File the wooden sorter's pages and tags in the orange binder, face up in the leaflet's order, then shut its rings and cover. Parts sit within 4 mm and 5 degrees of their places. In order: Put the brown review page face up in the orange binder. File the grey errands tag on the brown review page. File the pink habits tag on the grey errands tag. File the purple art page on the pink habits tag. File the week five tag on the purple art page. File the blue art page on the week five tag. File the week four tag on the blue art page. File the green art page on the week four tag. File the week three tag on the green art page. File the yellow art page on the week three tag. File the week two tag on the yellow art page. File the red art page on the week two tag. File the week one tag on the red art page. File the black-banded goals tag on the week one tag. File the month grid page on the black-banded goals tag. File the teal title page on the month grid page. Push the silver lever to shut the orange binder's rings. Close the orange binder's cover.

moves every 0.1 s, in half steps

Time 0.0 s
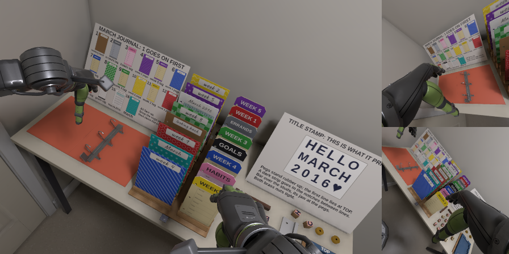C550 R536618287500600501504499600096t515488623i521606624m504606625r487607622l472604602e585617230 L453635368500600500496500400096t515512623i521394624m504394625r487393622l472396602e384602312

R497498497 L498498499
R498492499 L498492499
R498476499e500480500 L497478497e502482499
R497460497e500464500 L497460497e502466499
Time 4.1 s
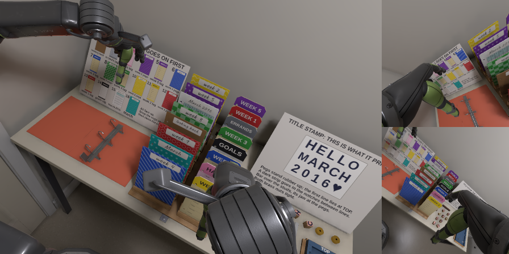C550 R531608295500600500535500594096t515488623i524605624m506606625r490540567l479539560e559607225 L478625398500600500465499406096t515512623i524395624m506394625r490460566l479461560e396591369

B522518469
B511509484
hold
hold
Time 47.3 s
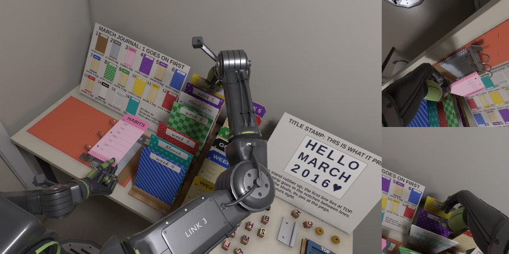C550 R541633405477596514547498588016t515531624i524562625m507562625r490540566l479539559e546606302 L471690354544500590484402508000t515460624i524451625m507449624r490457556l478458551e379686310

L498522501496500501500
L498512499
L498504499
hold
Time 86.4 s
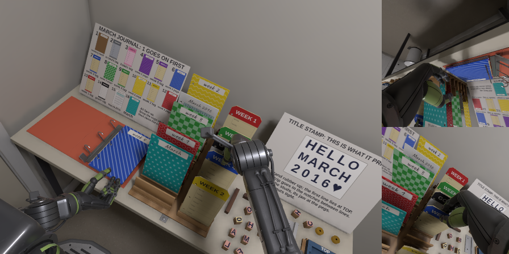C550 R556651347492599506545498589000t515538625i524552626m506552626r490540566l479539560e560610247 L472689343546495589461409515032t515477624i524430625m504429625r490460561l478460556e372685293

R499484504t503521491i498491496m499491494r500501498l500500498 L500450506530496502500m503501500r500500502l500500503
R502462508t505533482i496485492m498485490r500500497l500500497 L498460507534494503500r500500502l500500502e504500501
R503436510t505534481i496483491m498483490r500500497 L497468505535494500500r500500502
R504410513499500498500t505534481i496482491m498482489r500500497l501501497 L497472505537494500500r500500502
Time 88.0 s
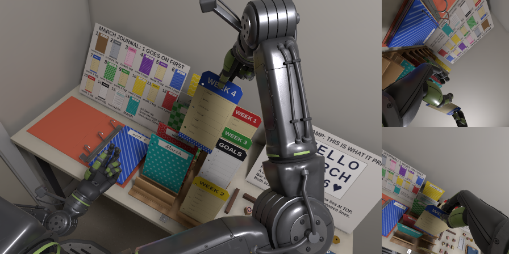C550 R534594362481598497544512589000t515541624i524552625m505551625r490542556l478541551e554587282 L472660348537418544468444424032t515477624i524430625m506430625r490460566l478461560e375686308

R393506525489500514500r499502499e474490553 L497482505521496500500
R394508523489500514500e470488555
R392512523489500514500 L498496499504500499500
R395518524489498514500
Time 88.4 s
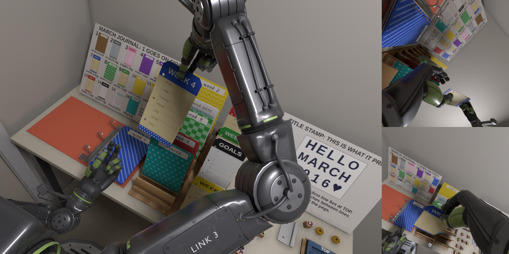C550 R511596368471595489542523588000t515541624i524552625m505552625r490543556l478541551e547585293 L472659348537415538468450419032t515477624i524430625m506430625r490460566l478461560e376686311

R397526524491498511500
R400534523491500511500
R404538522491500511500
R425532515493500510500
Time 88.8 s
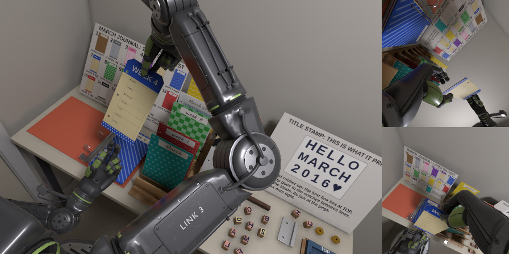C550 R493603373464592482539532586000t515541624i524552625m505552625r490543556l478541551e540587305 L472659348537415538468450419032t515477624i524430625m506430625r490460566l478461560e376686311

R450520508496500507500
R476508503e492498509
hold
hold
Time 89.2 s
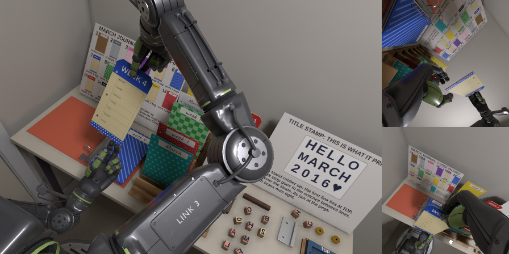C550 R486606375461590481538535586000t515541624i524552625m505552625r490543556l478541551e538588308 L472659348536415538468450419032t515477624i524430625m506430625r490460566l478461560e376685311

hold
hold
hold
L509496510t500495500i500504500m500504500
L520492519501502498500
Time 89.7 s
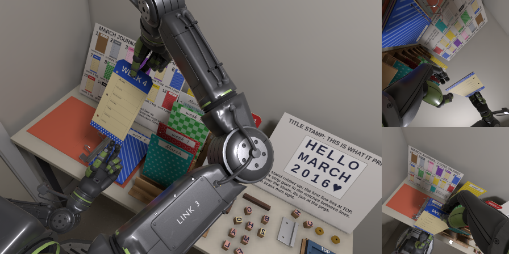C550 R486606375461590481538535586000t515541624i524552625m505552625r490543556l478541551e538588308 L472659348537415538468450419032t515477624i524430625m506430625r490460566l478461560e377685311

L521478521503502497500i500504500m500504500
L515468516t500496500i500504500m500504500
L509472510t500496500i500504500m500504500
L504482505t500496500i500504500m500504500
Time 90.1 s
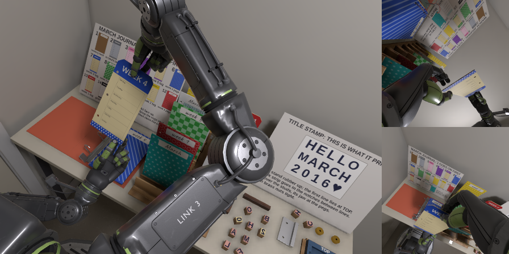C550 R486606375461590481538535586000t515541624i524552625m505552625r490543556l478541551e538588308 L477654353536414537467452419019t515470624i524436625m506436625r490460566l478461560e381685313

L501490502t500496500i500504500m500504500
L500494500t500496500i500504500m500504500
L499496498501500498500t500496500i500504500m500504500
Lt500496500i500505500m500505500
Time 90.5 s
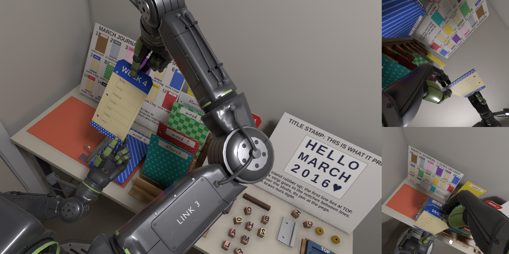C550 R486606375461590481538535586000t515541624i524552625m505552625r490543556l478541551e538588308 L477653353535414536467452419009t515465624i524441625m506441625r490460566l478461560e382685314

L498498499t500496500i500505500m500505500
Lt500496500i499505500m500505500
Lt500496500i499505500m500505500
Lt500496500i500504500m500504500
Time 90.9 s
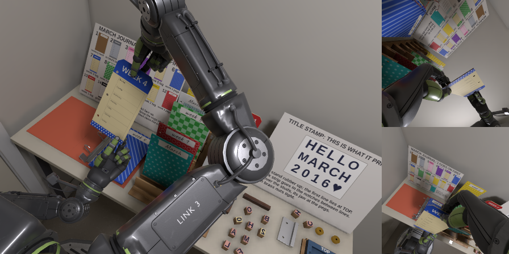C550 R486606375461590481538535586000t515541624i524552625m505552625r490543556l478541551e538588308 L477653353535414536467452419000t515462625i524446626m506446625r490460566l478461560e382685314

Lt500494498i499503499m500503499
Lt502479491i498509496m499508495r500500497l501500498
Lt504467482i496514492m498514490
Lt505465480i496517491m498516489r500500497l501500497
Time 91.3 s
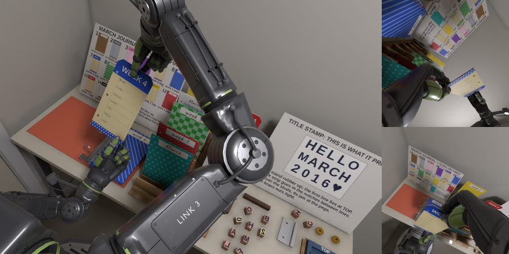C550 R486606375461590481538535586000t515541624i524552625m505552625r490543556l478541551e538588308 L477653353535414536467452419000t515459624i524448625m507448625r490460564l479460558e382685314

Li495518491m498517490r500500497l501500497
Lr500500497
Lt505467482r500500497l500500498
Lr500500497l500500498
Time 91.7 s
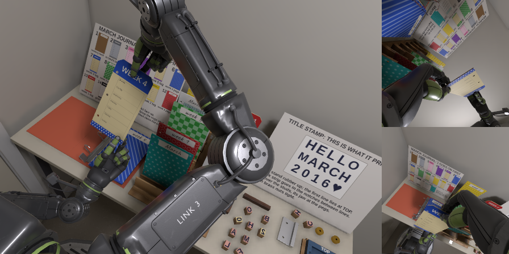C550 R486606375461590481538535586000t515541624i524552625m505552625r490543556l478541551e538588308 L477653353535414536467452419000t515459624i525448625m506448625r490460561l479460555e382685314

hold
L499500496r500499497l500499498
hold
L498500499
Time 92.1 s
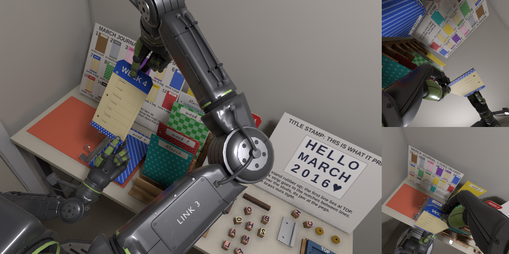C550 R486606375461590481538535586000t515541624i524551625m505552625r490543556l478541551e538588308 L477653353535414536467452419000t515459624i525448625m506448625r491459557l479459553e382685313

Lr499499499l500499498
hold
R498498499t501518493i497490496m500491496 L497500497
R497500497t499500500i500499500m500499500 L497502497r500499499
R494502495t500498500i500502500m500502500 L494506495
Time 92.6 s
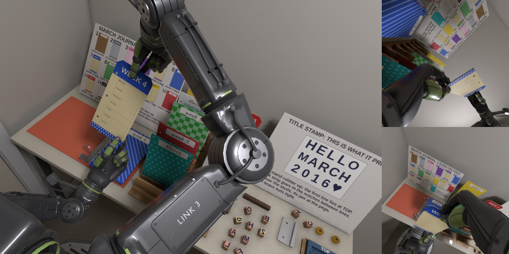C550 R486606374461590481538535586000t515539624i524552626m506552626r490543556l478541551e538588308 L477653353535414536467452419000t515459624i525448625m506448625r490458556l478459551e381685313

R494504495t500497499i500505500m500504499 L494506495
R499496498t500493500i501512501m499510500r500499502l500500502 L491514492498500501500
R507478502t500492500i500510500m500509500r501496503l500499504 L488524489
R528480509503500497500t500495500i500506499r500499505l500499503 L486532487490500501500
